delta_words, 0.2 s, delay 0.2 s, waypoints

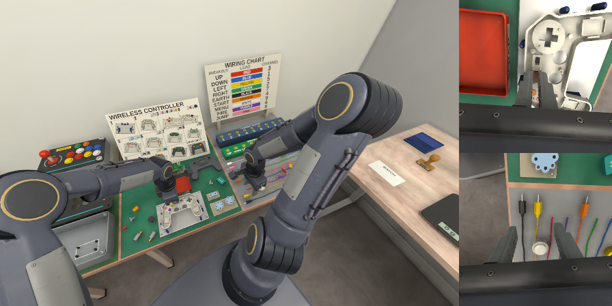R 90 646 377, -1 100 0, -49 -1 87, 51. L -228 674 334, 0 100 0, 38 0 -92, 8. Base. Camera 1528, 0 75 66, 100 0 0

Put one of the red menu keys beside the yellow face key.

R left 1 tipaway 0 L up 1 tipaway 0 open 5 B501500500
